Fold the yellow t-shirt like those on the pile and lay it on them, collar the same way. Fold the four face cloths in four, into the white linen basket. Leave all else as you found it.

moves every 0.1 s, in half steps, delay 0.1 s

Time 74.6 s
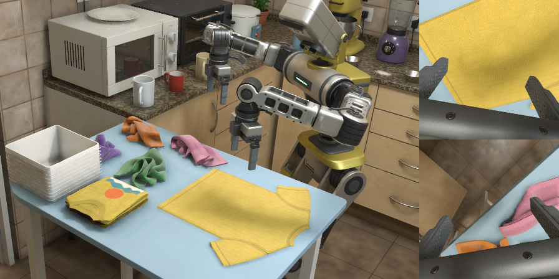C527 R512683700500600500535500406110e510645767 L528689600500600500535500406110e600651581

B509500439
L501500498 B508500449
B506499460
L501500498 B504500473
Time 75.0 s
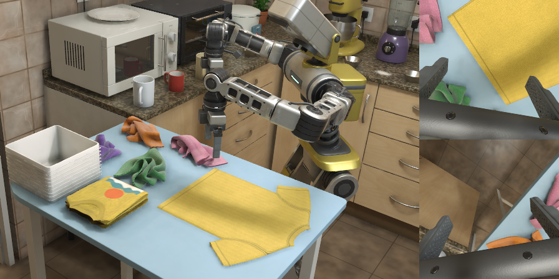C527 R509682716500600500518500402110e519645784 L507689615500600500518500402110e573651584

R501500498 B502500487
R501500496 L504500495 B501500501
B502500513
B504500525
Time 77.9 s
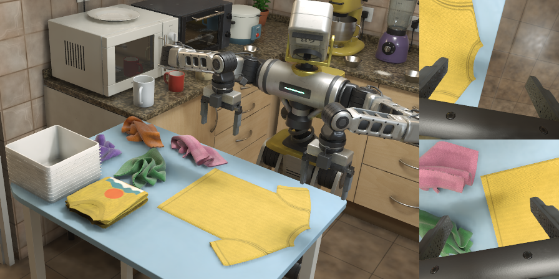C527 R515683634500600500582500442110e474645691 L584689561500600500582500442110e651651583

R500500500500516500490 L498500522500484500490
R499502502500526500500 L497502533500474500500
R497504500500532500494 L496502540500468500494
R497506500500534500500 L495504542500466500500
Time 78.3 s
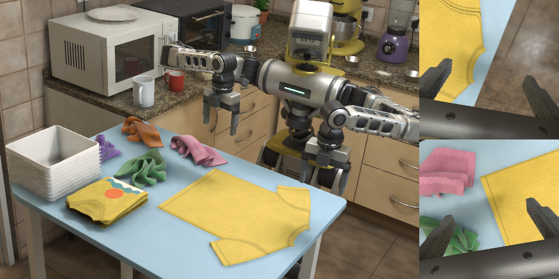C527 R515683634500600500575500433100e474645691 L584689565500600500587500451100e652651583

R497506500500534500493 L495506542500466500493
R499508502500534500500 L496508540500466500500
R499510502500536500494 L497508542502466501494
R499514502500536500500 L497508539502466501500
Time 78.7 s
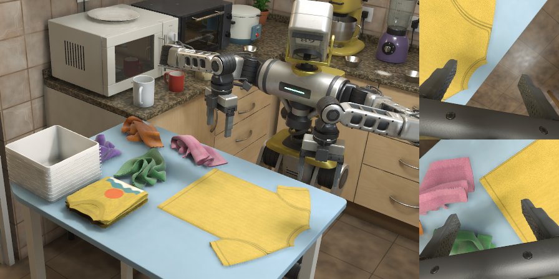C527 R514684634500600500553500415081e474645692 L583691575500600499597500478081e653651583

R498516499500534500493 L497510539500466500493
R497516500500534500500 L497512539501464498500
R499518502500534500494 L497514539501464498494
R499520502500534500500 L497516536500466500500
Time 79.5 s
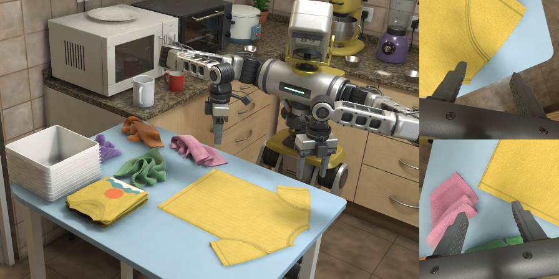C527 R513692634500600500504500400055e473646693 L582697591500600500596500528055e653651584

R499528502500534500494 L498522534500466500494
R498530503500534500500 L498524534500464500500
R499530502500534500493 L499524533500464500493
R500532500500534500500 L499524533500466500500
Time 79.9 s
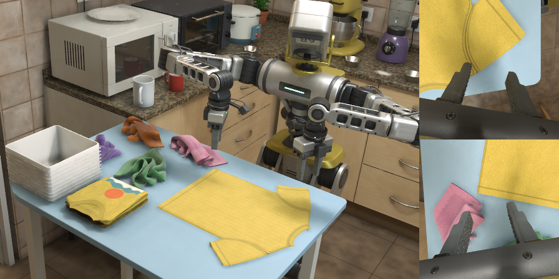C527 R513698635500600500478500402042e472648694 L581701598500600500585500552042e652652583

R500534500500534500494 L499526533500466500494
R499534502500534500500 L498528532500466500500
R497538500500534500500 L499532530502466501500
R497554500500528500500 L499546530502472501500e490510497
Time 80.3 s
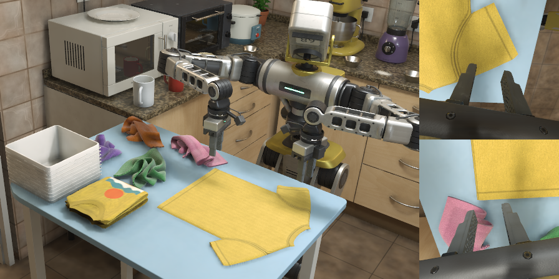C527 R513706635500600501454500411036e472651694 L581707605500600500570500571036e650653582

R499566502500520500492 L500558528500480500494
R499562502500512500500 L500556523500488500500
R500548500497508500500 L500544516500492500500
R500526500 L501524506
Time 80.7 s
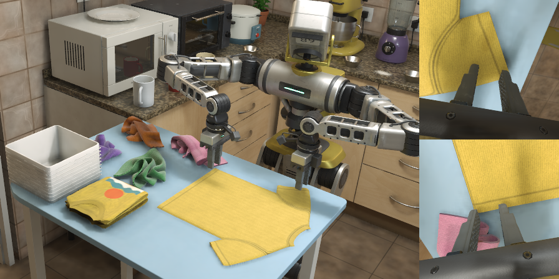C527 R513718635500600501442500418028e471657693 L581718610500600500560500580030e647657581

hold
hold
L500498500
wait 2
R500502500 L500502500
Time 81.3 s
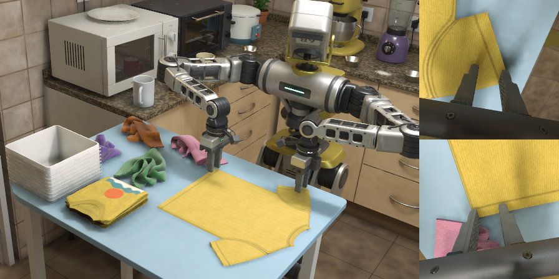C527 R513720635500600499442499419028e471658694 L581720611500600500559500581030e647658581

R500504500 L500504500
R500506500 L500506500
R500508500 L500506500
R500508500 L500506500
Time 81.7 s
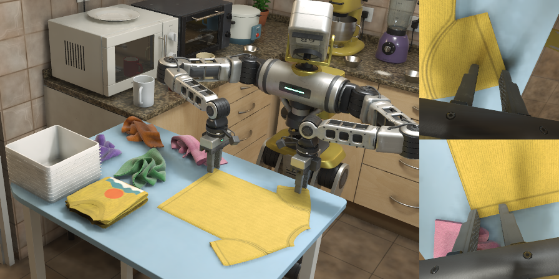C527 R513721635500600499442499419028e471659694 L581721610500600500559500581030e647659581

R500506500 L500506500
R500506500 L500506500
R500506500 L500506500
R500506500 L500506500
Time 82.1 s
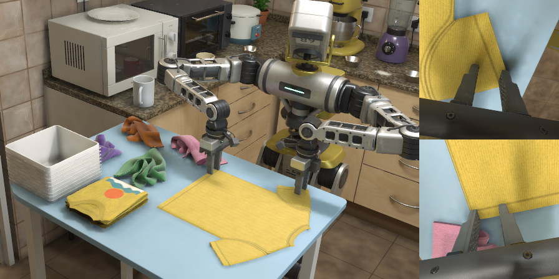C527 R513723635500600499442500419028e471659694 L581722610500600500559500581030e646659581

R500506500 L500506500
R500508500 L500506500
L500506500
R500506500503500500495 L500506500500500500494
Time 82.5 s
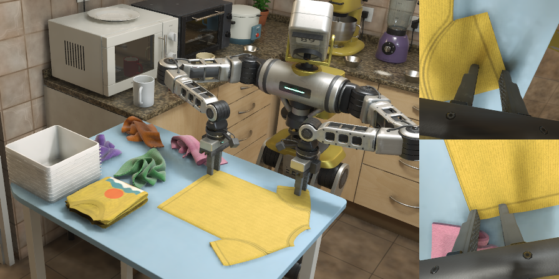C527 R512723635500600499442499419028e471660694 L581723611500600500559500581030e646660581

R500506497 L498504499
R498506496500500500490 L498504496500500500497
L497506495
R497506498500500500497 L497504495500498500495
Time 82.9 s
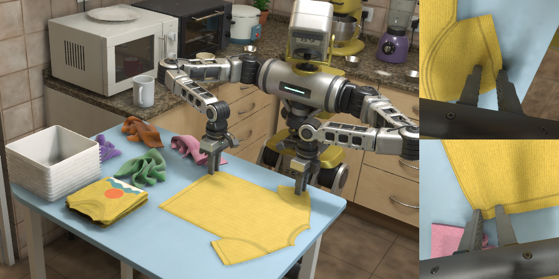C527 R512723635500600500442499419018e471660693 L581723610500600500559500581022e646660581

R497506495 L497504495
R497506495501500498497 L497506495500500500497
R495508496 L497506495
R495506496500500500497 L497504495500500500496
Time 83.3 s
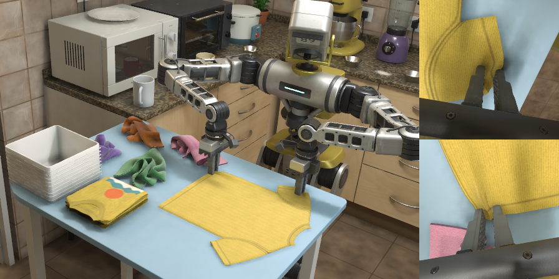C527 R512723634500600500442500419013e471660693 L580723610500600500559500581014e646660581

R497506495 L495506493
R497506495500500500497 L495506493500500500497
L498506493
R497506498 L499506494500500500497
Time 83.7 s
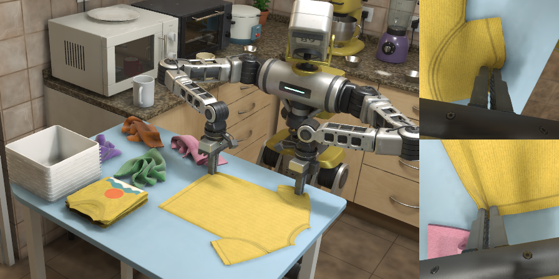C527 R512723633500600500442500419004e471660693 L580723609500600500559500581005e646660581

L498506496
L500506497500500500507
hold
R498508499
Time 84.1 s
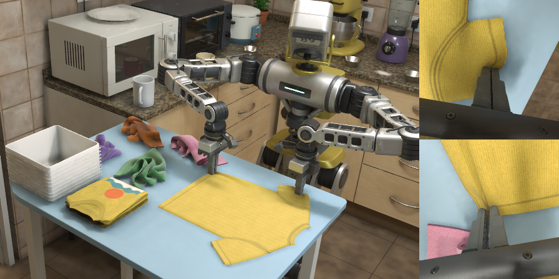C527 R511723633500600500442500419004e471660693 L579723608499600500559500581004e646660581

hold
R498506499500500500495 L500506500500500500495
hold
hold
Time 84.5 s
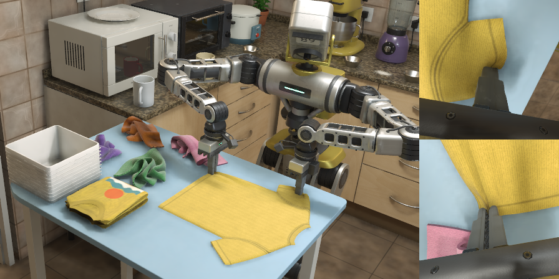C527 R511723633500600500442500419002e471660693 L579723608499600500559500581000e646660581

hold
hold
R498508499
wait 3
R498506499
hold
hold
R498502499503500500500 L500496497501500498500
R498498499504500498500 L498486496502500497500
R498494499507500495500 L497474495502500497500
R498488499507500495500 L495464493504500495500
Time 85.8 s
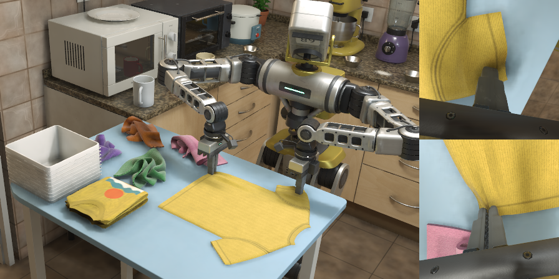C527 R511723633501600501441501419002e471660692 L579722608500600501559499581000e646660581

R498486499508500496500 L493462492504500495500
R498486496509500495500 L493464489505498497500
R498486496508500493500 L490464487
R497488495507500495500 L488466483502500497500
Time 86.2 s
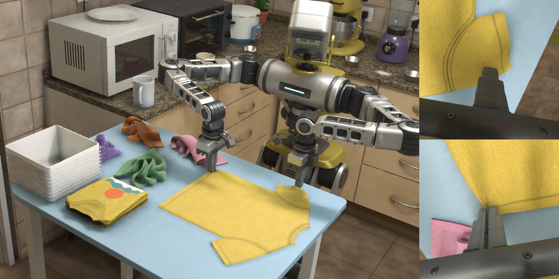C527 R511720632504600507442508419002e472659691 L578714606503600504558495581000e645656581

R495488493507500495500 L485468483502502497500
R495490493508500493500 L485470480505500497500
R495490493508500493500 L483472476
R495490493508500496500 L482474475502500497500
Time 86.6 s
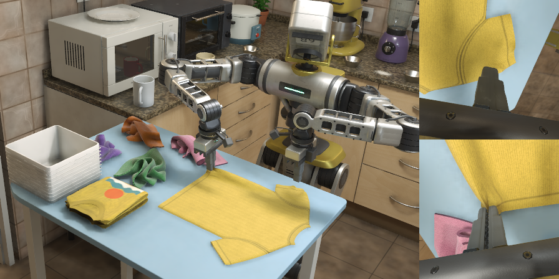C527 R510718631508599511442514420002e473659689 L576708603505600506559492581000e642654581

R493490492508500496500 L482476475502500497500
R493492492507500495500 L481478472504500498500
R493494492507500495500 L480482471504500498500
R495494491507500495500 L480484471502500497500
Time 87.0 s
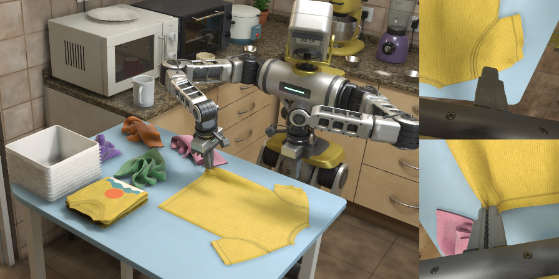C527 R509716630512598517442521421002e474658686 L572702598507599509558489581000e639652581

R493496489507500495500 L478488470502500497500
R492496491507500495500 L478490470504500498500
R493498492505500497500 L482492478504500498500
R497498495504500498500 L488496483
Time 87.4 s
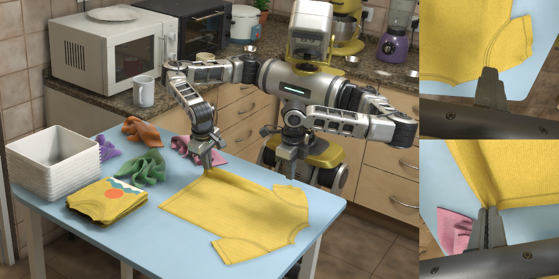C527 R507714628516596522443527422002e475659684 L567699591509599512558485580000e634651580

L495498491
L498500496
R500500500
hold
L500502503500500500510
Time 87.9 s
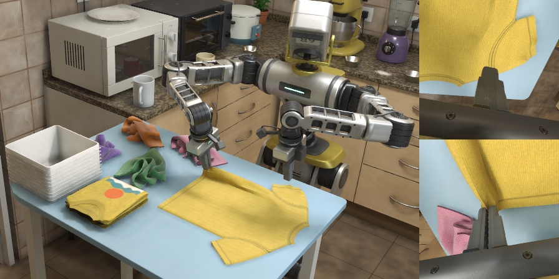C527 R507714627517596524444529423002e476659683 L565698588509599513558484580000e632651580

L507508516497500500500e512492502
R500500500501500498500 L515516532495500503517e520498501
L522526546491500508500e530504501
L526538554490500510500e533512501
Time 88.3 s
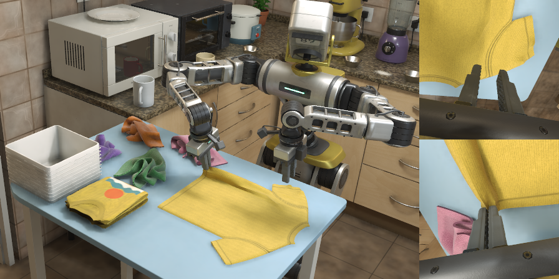C527 R507714627517596524444529423002e476659682 L567700592509599511558486580026e634650581

L526546554487500510500
L521550550488500508520
L517556542492500507500
L515560535
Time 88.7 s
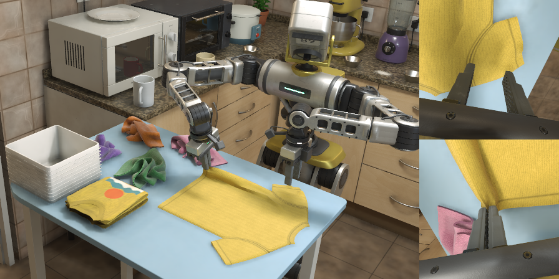C527 R507714627517596524444530423002e476659682 L572709603501600502559498581046e640653581

L511550524499500502500
L506536515
L502520507
hold
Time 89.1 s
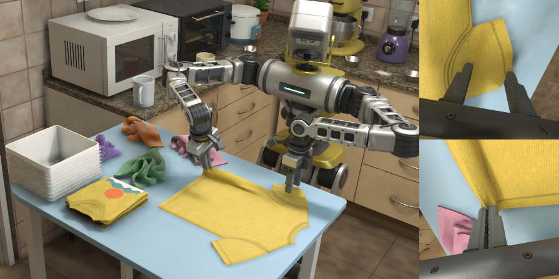C527 R507714627517596524444530423002e476659682 L574719609500600500558500581046e640658580

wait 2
L500500500
L500502500
hold
L500504500
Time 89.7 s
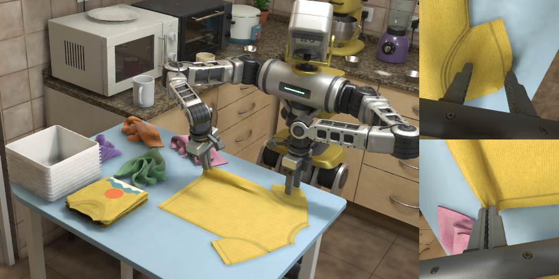C527 R507714627517596524444530423002e476659682 L574721609500600500558500581046e640659580

hold
hold
L500502500
hold
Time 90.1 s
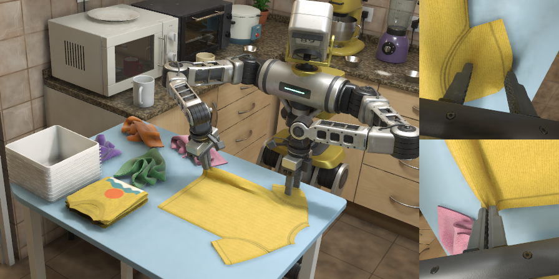C527 R507714627517596524444530423002e476659682 L574721609500600500559500581046e640659580

L500502500
L500502500
L500504500
hold
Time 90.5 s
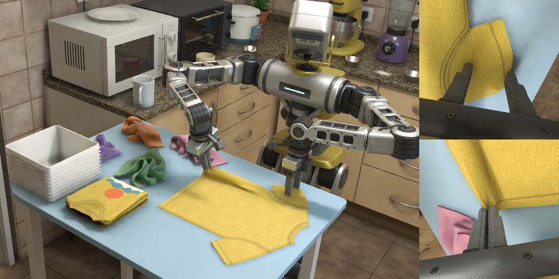C527 R507714627517596524444530423002e476659682 L574722609500600500559500581046e640659580

L500502500500500500496
L498502499
L498502496500500500493
L497502495500500500495
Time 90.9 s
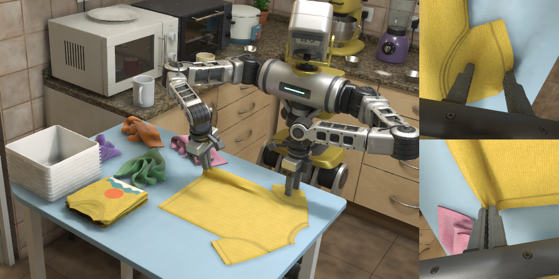C527 R507714627517596524444530423002e476659682 L574722609500600500559500581042e640660580

L498502496500500500493
L497502498
L497504498500500500497
L497504498
